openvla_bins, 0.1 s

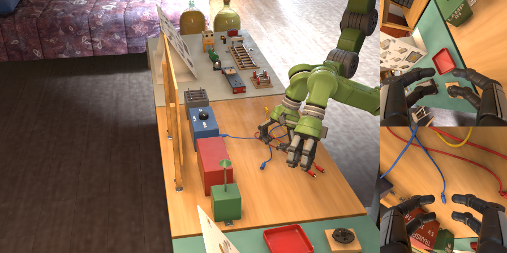R 279 66 1620, -30 87 39, 83 44 -35, 28, tips 18 -22 131, 18 22 131, -18 22 131, -18 -22 131. L 295 120 1326, -28 96 -4, 35 14 92, 28, tips 18 22 131, 18 -22 131, -18 -22 131, -18 22 131. Base. Camera 970, -5 -86 -51

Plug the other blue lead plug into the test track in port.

125 135 131 133 132 117 57 128 128 128 128 128 128 128 128 128 128 128 128 128 128 128 128 128 128 57 128 128 128 128 128 128 128 128 128 128 128 128 128 128 128
